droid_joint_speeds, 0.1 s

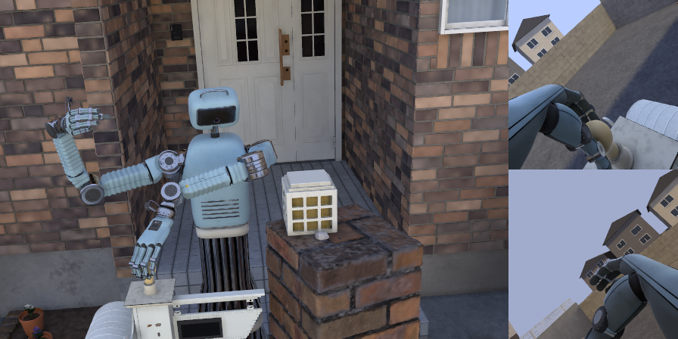R joints 34 72 44 94 -63 70 -118, 369 -340 1737, -2 100 -3, 95 3 32, 108, tips 16 23 126, 25 155 127, 7 155 127, -11 156 122, -28 156 103. L joints 103 17 -87 75 61 -55 70, 579 -217 1294, 0 0 -100, -91 42 0, 61, tips 17 -51 128, 25 -128 128, 7 -128 127, -12 -129 123, -28 -131 107. Torso joints 638. Camera 2030 88 2122, -94 3 -34, 5 100 -6

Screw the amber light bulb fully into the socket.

[0.01, 0.00, -0.02, 0.00, -0.01, -0.01, 0.00, 0.00, 0.000, 0.000, 0.000, 0.000, 0.000, 0.000, 0.000, 0.000, 0.000, 0.000, 0.000, 0.000, 0.000, 0.000, 0.000, 0.23, -0.97, 0.02, -1.13, 0.08, -1.29, 1.01, 0.44, 0.000, 0.000, 0.000, 0.000, 0.000, 0.000, 0.000, 0.000, 0.000, 0.000, 0.000, 0.000, 0.000, 0.000, 0.000, 0.000]
